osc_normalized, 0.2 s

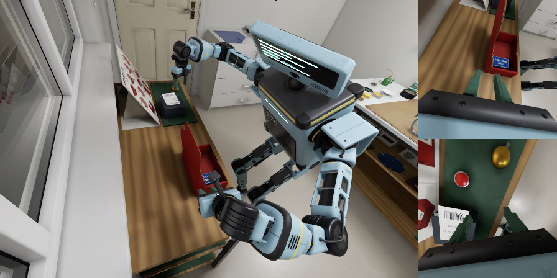R 459 -496 123, -2 0 -100, -88 -48 2, 70. L 583 234 182, -3 -71 -70, -100 4 0, 30. Base. Camera 775 488 734, -37 -61 -71, -92 37 16

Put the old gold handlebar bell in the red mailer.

[-0.018, -0.295, -0.002, 0.005, 0.001, -0.152, -0.27, 0.000, 0.000, 0.000, 0.000, 0.000, 0.000, 0.46, 0.000, 0.000, 0.000]
